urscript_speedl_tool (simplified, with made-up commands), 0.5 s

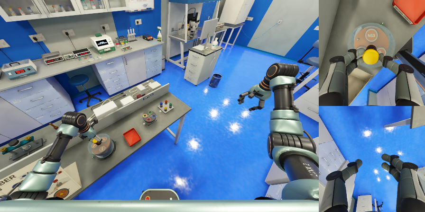R 527 475 432, 2 100 8, -46 -7 88, 45, tips 0 -31 146, 12 30 147, -12 31 147. L -402 651 288, -1 100 0, 94 1 -35, 29, tips 0 23 145, 12 -23 147, -12 -23 146. Base. Head 0 48. Camera 808, 0 75 67, 100 0 0

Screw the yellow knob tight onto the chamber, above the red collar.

right: speedl(in_tool([0.000, 0.000, 0.000, 0.00, 0.00, 0.00]), a=5)
right: rq_move(164)
right: set_thumb([0.000, 0.000, 0.000])
right: set_index([0.000, 0.000, 0.000])
right: set_middle([0.000, 0.000, 0.000])
left: speedl(in_tool([0.001, 0.001, 0.007, 0.00, 0.00, 0.01]), a=5)
left: rq_move(230)
left: set_thumb([0.000, -0.040, -0.022])
left: set_index([0.000, 0.033, -0.014])
left: set_middle([0.000, 0.034, -0.016])
set_base([0.000, 0.000, 0.000])
set_head([0.00, 0.00])
